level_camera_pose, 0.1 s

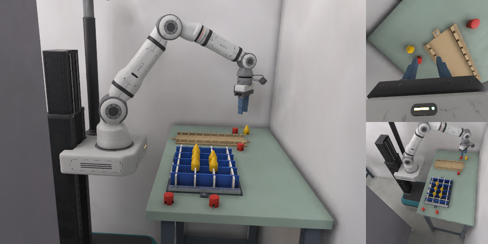R 283 326 1382, 0 100 0, -56 0 -83, 44. Camera 458, 1 27 96, 100 -2 0
R571581596500600500444500417044

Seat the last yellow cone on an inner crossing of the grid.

R577585605500600500445500417044
